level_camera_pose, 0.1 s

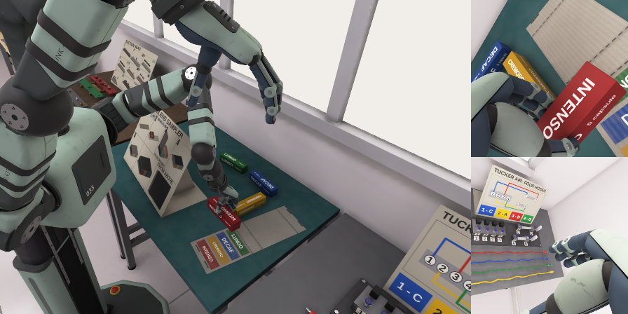R 4 167 343, 0 100 0, 99 0 -14, 81, tips 13 -10 103, 18 89 104, 3 90 105, -11 90 102. L 7 746 718, -19 97 -15, -79 -24 -57, 31, tips 14 -15 104, 18 -59 105, 3 -59 105, -11 -58 102. Base. Camera 1689, 3 59 81, 100 -6 0
R501542336500600500599500486081t500500500i500500500m500500500r500500500 L502687429481597485421476443031t500500500i500500500m500500500r500500500 B500500500

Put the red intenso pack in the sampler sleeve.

L496687415480597486418476448017t501484497i500510498m500505499r500502499
